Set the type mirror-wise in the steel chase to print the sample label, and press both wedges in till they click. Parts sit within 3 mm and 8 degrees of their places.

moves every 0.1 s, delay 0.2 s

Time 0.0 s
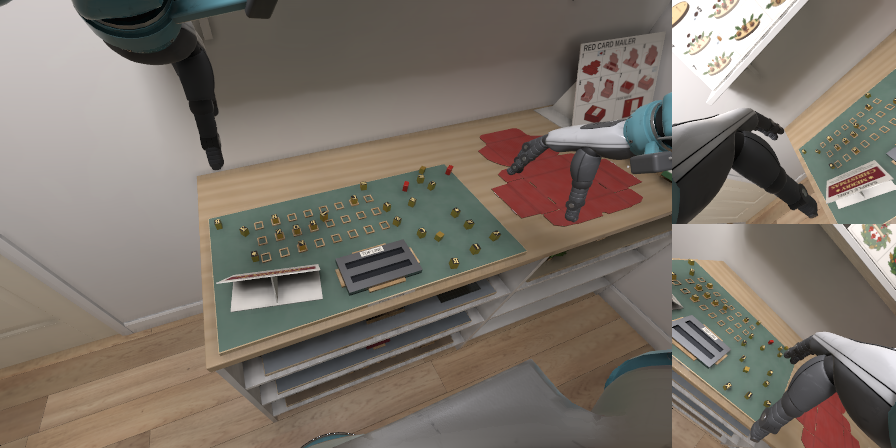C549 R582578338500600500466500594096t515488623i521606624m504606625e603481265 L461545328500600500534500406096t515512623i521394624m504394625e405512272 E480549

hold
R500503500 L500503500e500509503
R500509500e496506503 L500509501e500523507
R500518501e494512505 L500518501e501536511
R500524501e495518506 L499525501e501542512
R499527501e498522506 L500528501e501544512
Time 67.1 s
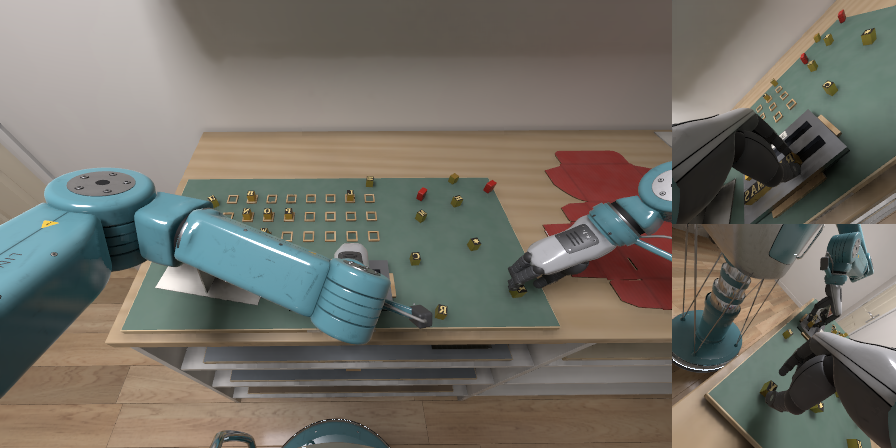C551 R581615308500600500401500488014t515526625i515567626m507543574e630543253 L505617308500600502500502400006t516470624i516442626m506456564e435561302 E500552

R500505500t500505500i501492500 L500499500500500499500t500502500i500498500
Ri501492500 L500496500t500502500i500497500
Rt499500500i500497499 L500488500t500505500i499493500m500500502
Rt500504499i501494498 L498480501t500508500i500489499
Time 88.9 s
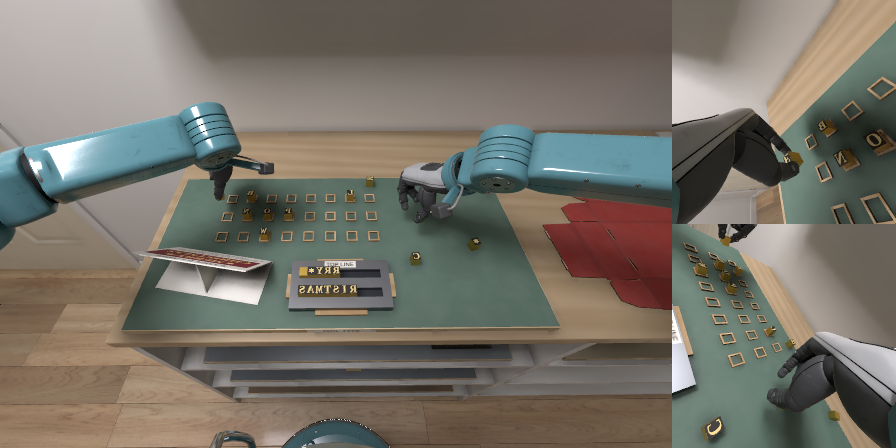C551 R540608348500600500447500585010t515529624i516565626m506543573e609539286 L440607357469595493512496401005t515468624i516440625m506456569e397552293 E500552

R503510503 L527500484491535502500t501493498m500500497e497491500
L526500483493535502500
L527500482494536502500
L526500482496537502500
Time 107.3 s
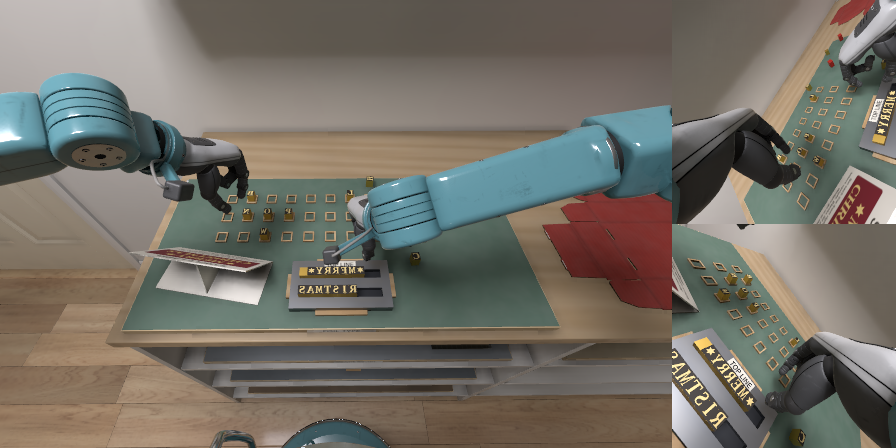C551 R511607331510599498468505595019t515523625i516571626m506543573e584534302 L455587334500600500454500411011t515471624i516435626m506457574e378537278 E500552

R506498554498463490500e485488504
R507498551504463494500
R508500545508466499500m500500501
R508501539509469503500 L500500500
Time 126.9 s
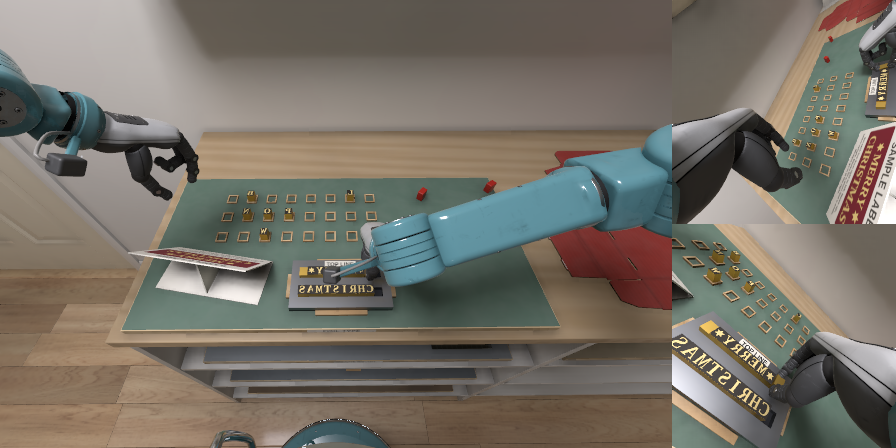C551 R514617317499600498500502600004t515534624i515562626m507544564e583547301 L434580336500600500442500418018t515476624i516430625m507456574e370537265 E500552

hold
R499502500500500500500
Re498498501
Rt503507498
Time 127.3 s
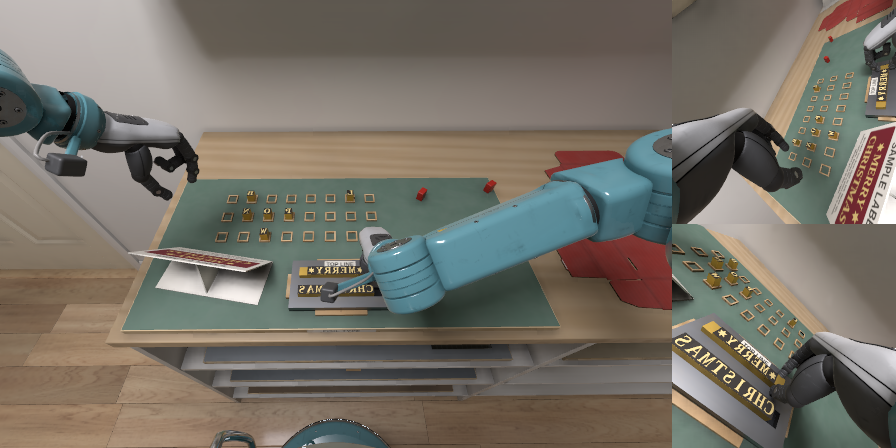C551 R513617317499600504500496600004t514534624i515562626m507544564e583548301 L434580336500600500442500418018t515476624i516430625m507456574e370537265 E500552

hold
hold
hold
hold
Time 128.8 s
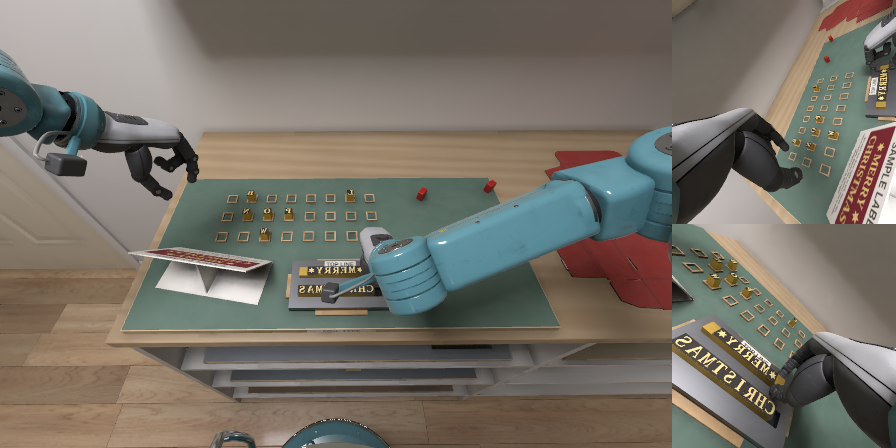C551 R513617317498600504500496600005t515534624i515564626m507544564e582547301 L434580336500600500442500418018t515476624i516430625m507456574e370537265 E500552

R500488500t500496500i500503500
R501481502t500496500i500501500m500500502
R507479511500504500500t500498500
R515481523499509500500m500499507e512485497
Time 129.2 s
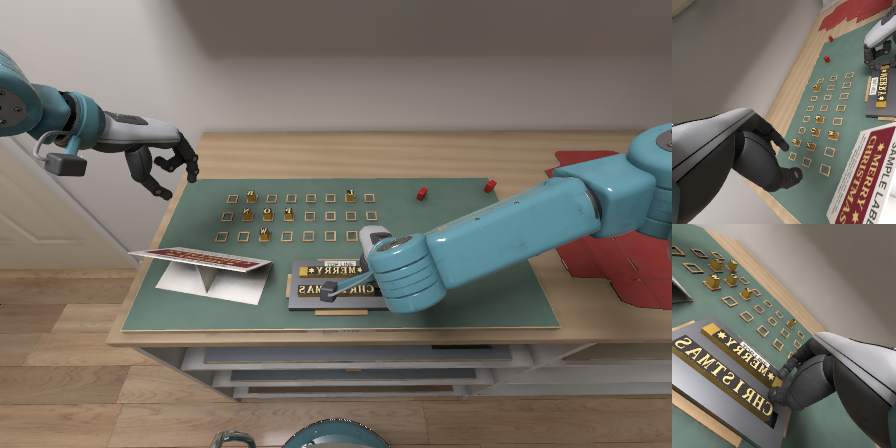C551 R513614317500600504500496600010t515530624i515566625m507544564e583545301 L434580336500600500442500418018t515476624i516430625m507456574e370537265 E500552

R526489538499515500500m500500505e516488495
R534496549499519500500e516493494
R538499555499521500500m500500502e512496495
R538499557499521500500m499500502e505496498
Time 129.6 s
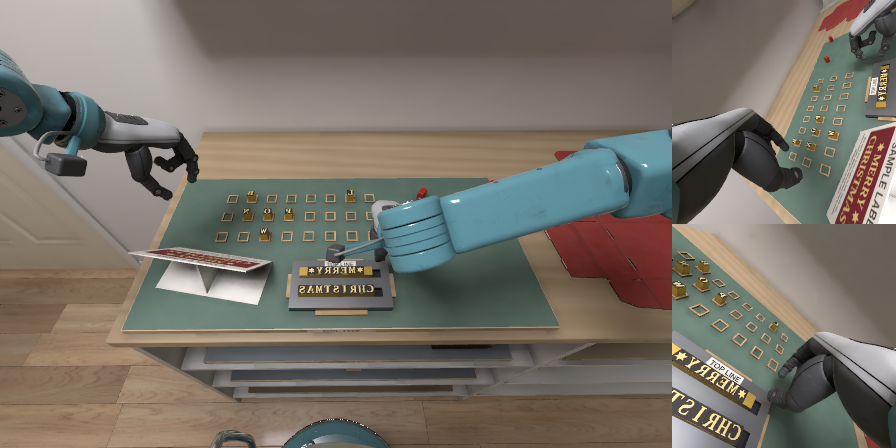C551 R521607329500600503516497599011t515529624i515566625m507544570e589540300 L434580336500600500442500418018t515476624i516430625m507456574e370537265 E500552

R538500557499522500500
R537501555499521500500m500500502
R535502551499520500500m500500502
R530504544500517500500m500500502
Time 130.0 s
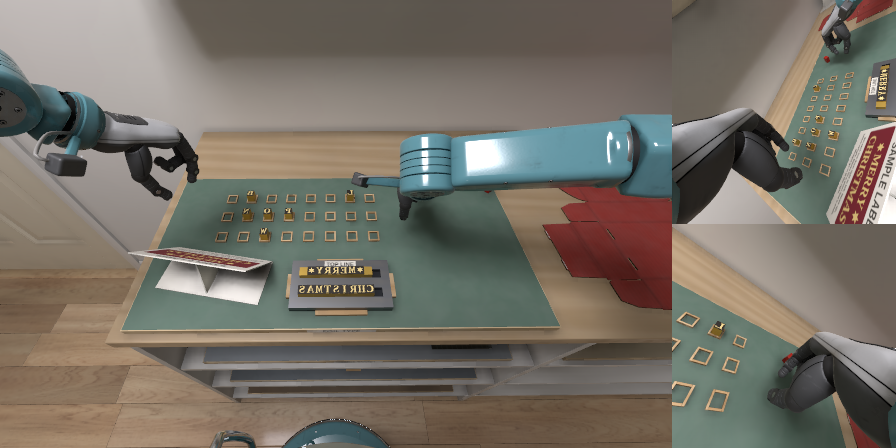C551 R537607352500600501546499589011t515529624i515566625m506544572e589540299 L434580336500600500442500418018t515476624i516430625m507456574e370537265 E500552

R519507529501511500500
R509510513501505500500
R502507504
hold
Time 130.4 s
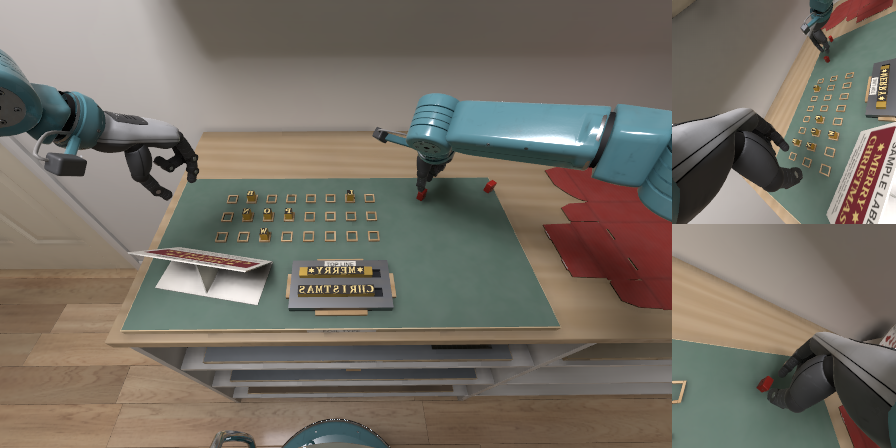C551 R548610368500600500564500577011t515529624i515566625m506543574e585543301 L434580336499600500442500418018t515476624i516430625m507456574e370537265 E500552

R500501500500500499500
hold
hold
hold
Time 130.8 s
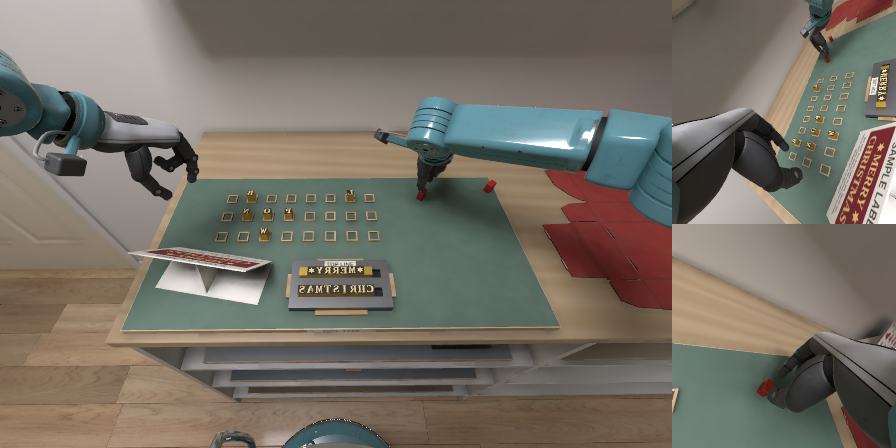C551 R548610368500600500564500577011t515529624i515566625m506543574e585543301 L434580336500600500442500418018t515476624i516430625m507456574e370537265 E500552

hold
R500509501500499501500t501495500i500504500e499501500
R500518501500498501500
R500517501t500496500
R499511500t500498500
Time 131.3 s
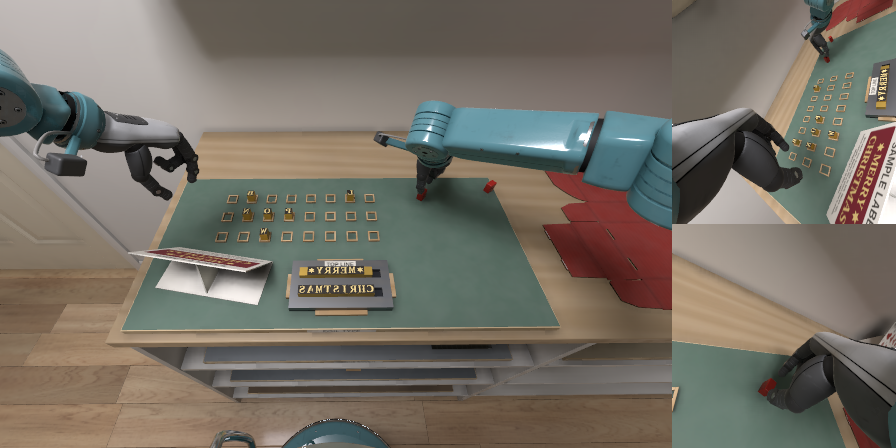C551 R548614369500600500563500578016t515525624i515569625m506543574e584545301 L434580336500600500442500418018t515476624i516430625m507456574e370537265 E500552

R499505500
hold
hold
hold
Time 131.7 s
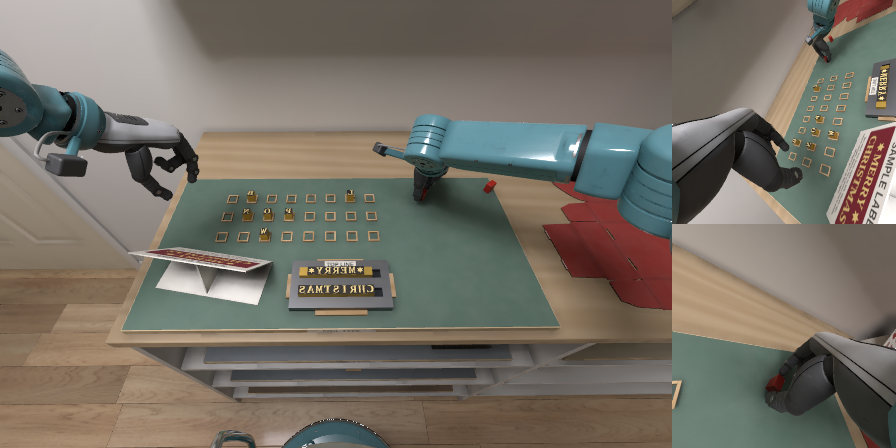C551 R548617369500600500563500578018t515524624i515570625m506543574e583546301 L434580336500600500442500418018t515476624i516430625m507456574e370537265 E500552

Rt500505500i500495500
hold
Ri500495500
Rt500504500i500495500
Ri500495500
Rt500504500i500497500
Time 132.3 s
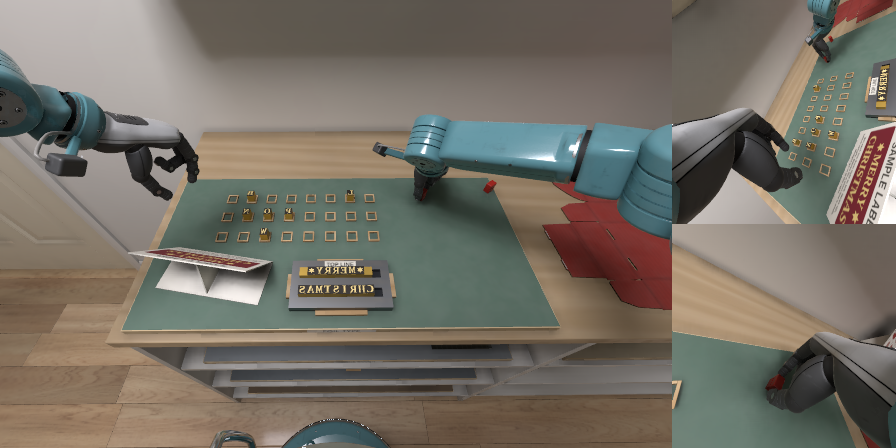C551 R548617369500600500562500578011t515528624i516565625m506543574e584546301 L434580336500600500442500418018t515476624i516430625m507456574e370537265 E500552

Rt500502499i500496499
Rt500506498i501493498m500500497
R500494500
R500484500500499500500t500508498i501493498m500500497
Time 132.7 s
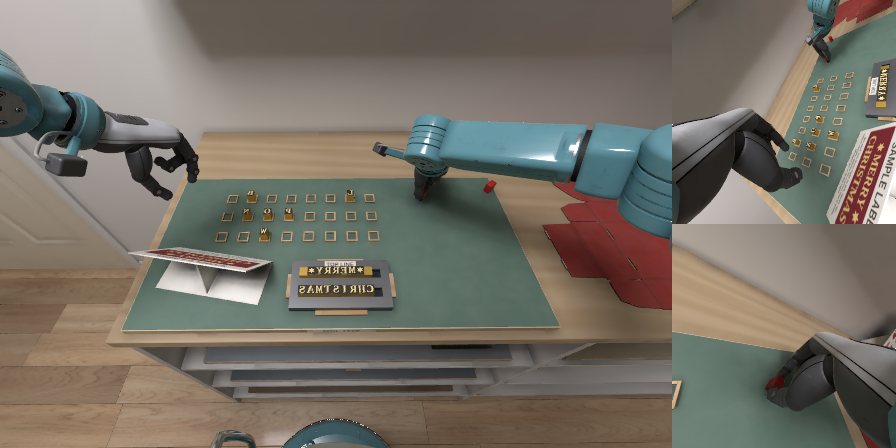C551 R548617369500600500562500578009t515529624i515563626m506543573e584546301 L434580336500600500442500418018t515476624i516430625m507456574e370537265 E500552

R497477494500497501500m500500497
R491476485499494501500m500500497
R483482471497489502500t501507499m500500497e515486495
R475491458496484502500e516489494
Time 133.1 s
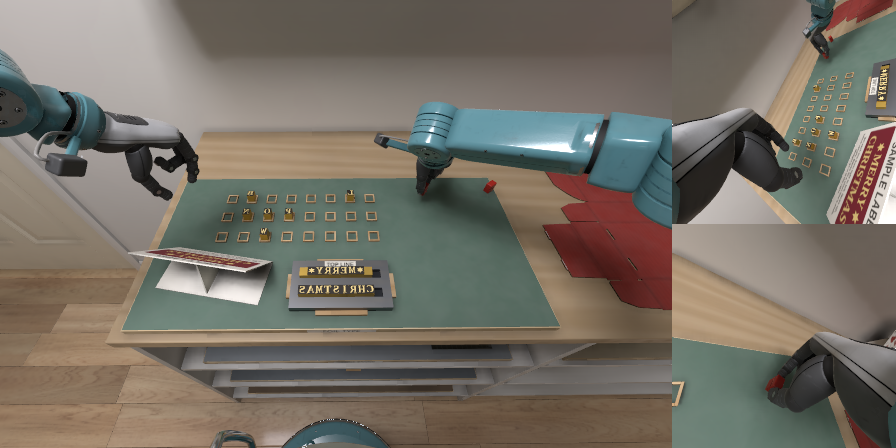C551 R546609366499600500559501581008t515530624i515562625m506544569e587542300 L434580336500600500442500418018t515476624i516430625m507456574e370537265 E500552

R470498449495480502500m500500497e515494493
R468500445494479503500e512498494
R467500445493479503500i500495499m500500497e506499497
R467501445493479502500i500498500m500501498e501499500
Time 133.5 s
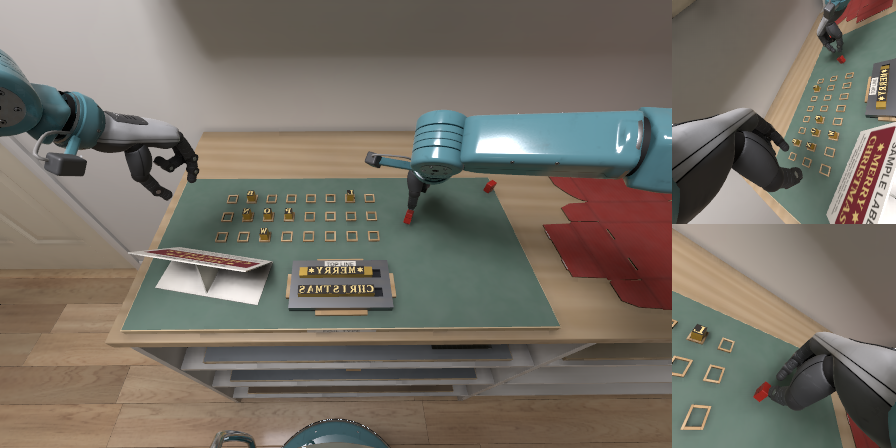C551 R533607343496600492532509594000t516536623i516556624m506544566e593539297 L434580336500600500442500418018t515476624i516430625m507456574e370537265 E500552

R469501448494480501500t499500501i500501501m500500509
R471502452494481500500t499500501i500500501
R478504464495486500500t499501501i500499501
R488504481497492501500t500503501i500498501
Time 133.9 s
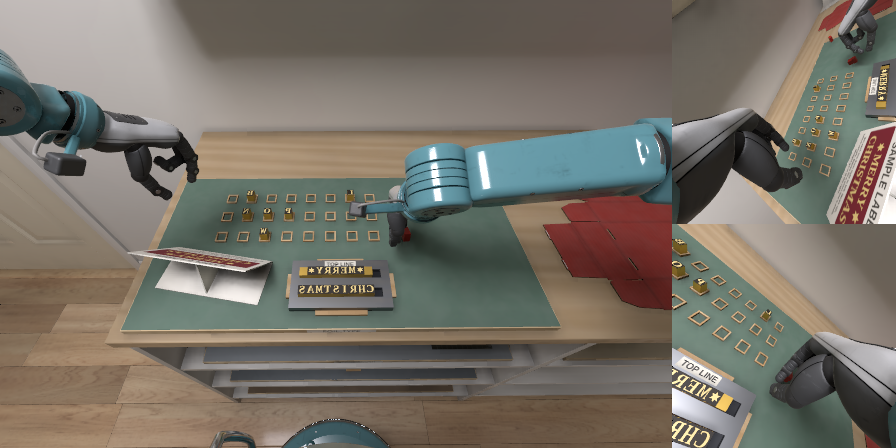C551 R522607324499599484507516598000t515536624i516556625m507543572e592539298 L434580336500600500442500418018t515476624i516430625m507456574e370537265 E500552

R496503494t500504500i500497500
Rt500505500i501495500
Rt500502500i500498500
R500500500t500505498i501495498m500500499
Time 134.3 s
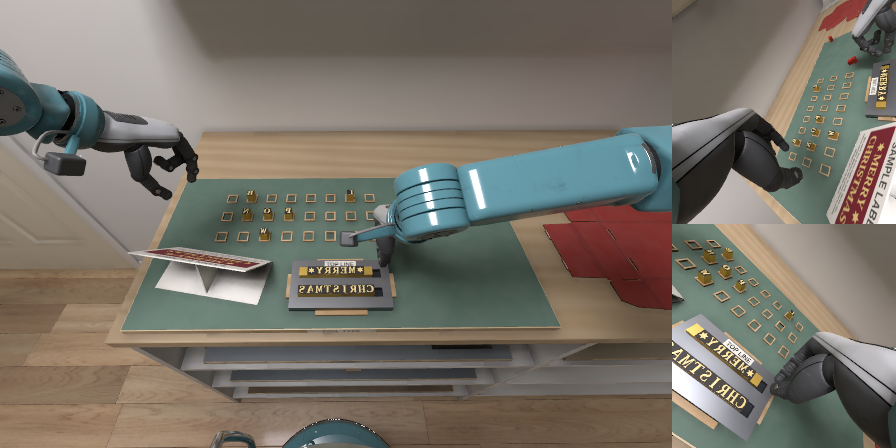C551 R518608318499598481500519598000t515540625i517553626m506544574e591540298 L434580336500600500442500418018t515476624i516430625m507456574e370537265 E500552

R500499500t500502499i500498499
R500497500t500496500i499509501
R500495500t500490500i498518502m500500501
R500494500t500488500i498517501
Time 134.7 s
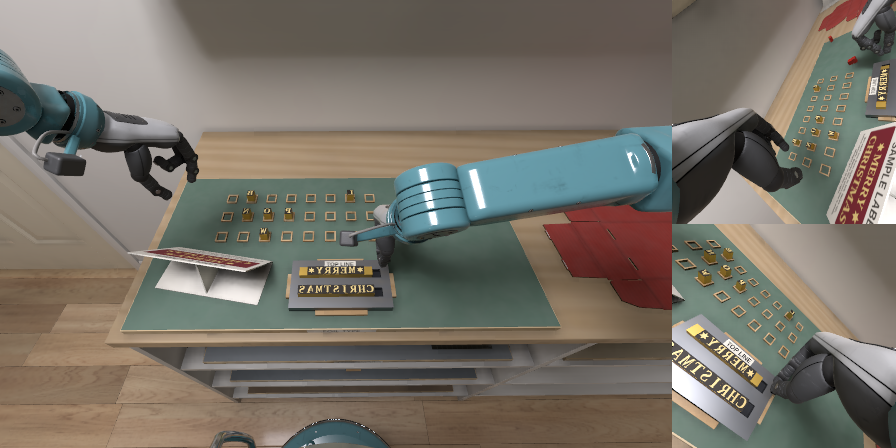C551 R518607318499598481500519598000t515538625i517551625m506544573e591540298 L434580336500600500442500418018t515476624i516430625m507456574e370537265 E500552

R500495500i499513499
R500496500i500505498
R500497500
hold
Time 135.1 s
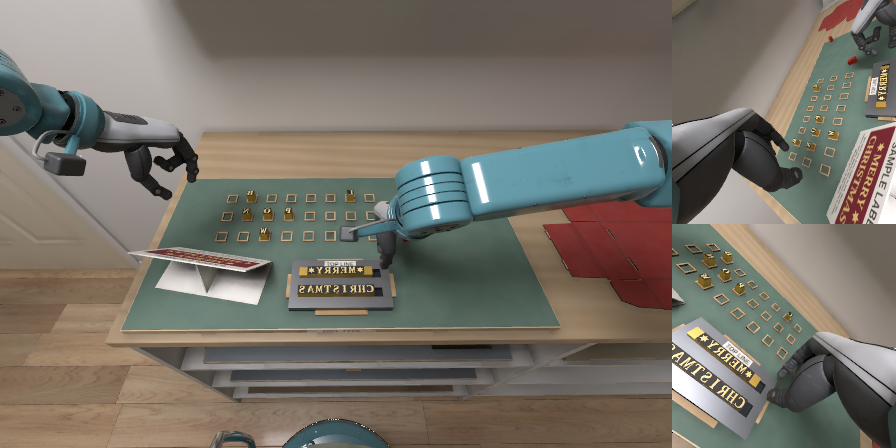C551 R518605318499598481500519598013t515527625i515566626m506544574e591539298 L434580336500600500442500418018t515476624i516430625m507456574e370537265 E500552

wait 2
Rt500501500
R501500501500499500500
R502500503501493498500
R504501505501485495500
